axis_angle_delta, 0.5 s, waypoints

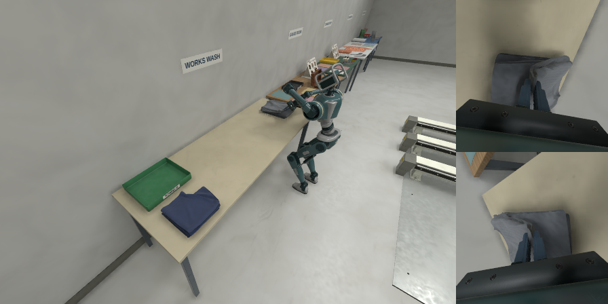R 477 -197 99, 67 11 -73, -72 -11 -68, 8. L 448 14 102, 68 10 -73, 72 11 69, 8. Base. Camera -605 1874 1110, 58 -52 -62, -68 -73 -2

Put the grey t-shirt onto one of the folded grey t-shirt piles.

right position: -2.6 -0.8 -2.7; rotation: -0.06 1.00 0.00 1.3; gripper: 0.4
left position: -2.5 -0.8 -2.7; rotation: 0.12 0.96 0.24 1.5; gripper: 0.6
